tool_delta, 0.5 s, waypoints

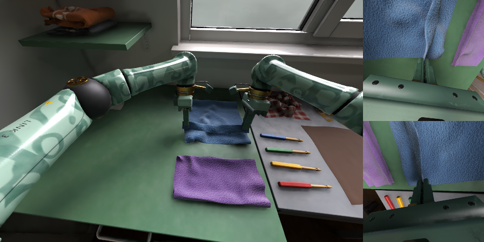R 256 394 329, -9 95 -31, 6 31 95, 3. L 20 391 347, 4 95 -32, -10 -32 -94, 2. Base. Head 5 48. Camera 1198, 0 74 67, 100 0 0

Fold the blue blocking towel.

R499514514505500500503 L499486515495500500498
